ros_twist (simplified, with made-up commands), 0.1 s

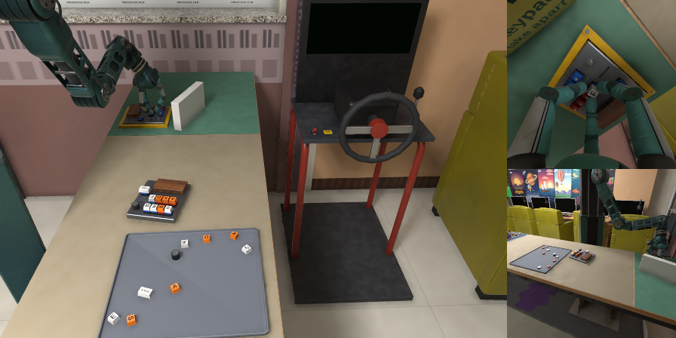R 433 298 845, 0 0 -100, -89 45 0, 20, tips 0 -18 153, 16 9 153, -16 9 153. Base. Camera -61 -949 1495, 50 64 -58, 79 -62 1

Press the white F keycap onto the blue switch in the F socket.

twist: {linear: {x: 0.000, y: 0.000, z: -0.003}, angular: {x: 0.00, y: 0.00, z: 0.00}}
gripper: {position: 0.020}
thumb: {thumb_x: 0.000, thumb_y: 0.000, thumb_z: 0.000}
index: {index_x: 0.000, index_y: 0.000, index_z: 0.000}
middle: {middle_x: 0.000, middle_y: 0.000, middle_z: 0.000}
cmd_vel: {linear: {x: 0.000, y: 0.000}, angular: {z: 0.00}}
